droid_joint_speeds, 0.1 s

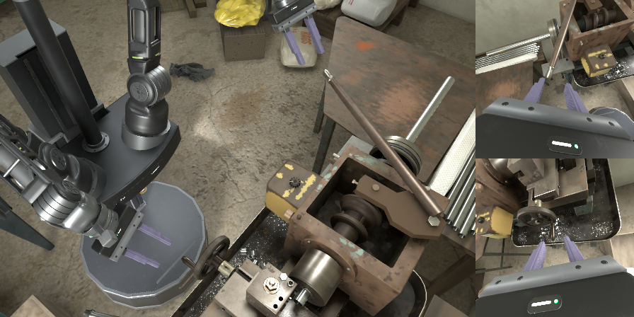R joints 33 -18 31 129 20 36 155, 469 -163 1073, 51 33 -79, 19 -94 -27, 44. L joints 15 -15 -6 88 -4 66 124, 465 441 1254, 60 -1 -80, -39 -88 -28, 48. Torso joints 538. Camera 823 -312 1912, -37 45 -81, 78 62 0

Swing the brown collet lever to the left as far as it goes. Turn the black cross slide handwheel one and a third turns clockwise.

[0.73, 0.28, 0.95, -0.26, -0.46, 0.08, 0.93, 0.60, -0.06, 0.39, 0.22, -0.35, -0.29, 0.05, 0.16, 0.56, 0.004]
